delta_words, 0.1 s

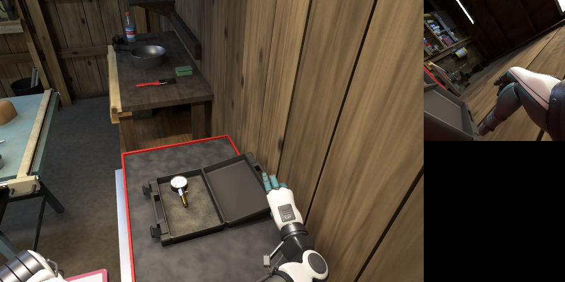R 173 622 572, 3 46 89, -28 -85 45, 82, tips 15 -11 123, 22 101 126, 5 70 119, -10 40 66. Camera 1731, 0 61 79, 100 0 0

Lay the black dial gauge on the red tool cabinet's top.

R right 0 open 14t500499500i502505498m501532506r500500500
